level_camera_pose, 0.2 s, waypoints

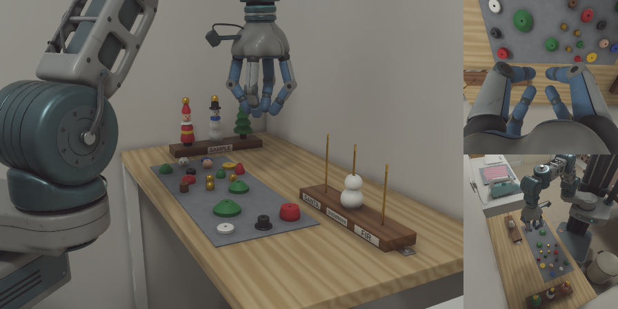R 53 184 905, 0 100 0, 35 0 94, 31, tips 0 -25 157, 25 0 158, 0 24 158, -25 0 158. Camera 370, -1 30 95, 100 2 0
R513546476500600500535500594031t500500500i500500500m500500500r500500500

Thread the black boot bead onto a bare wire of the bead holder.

R494551492500600500534500594031t500499500
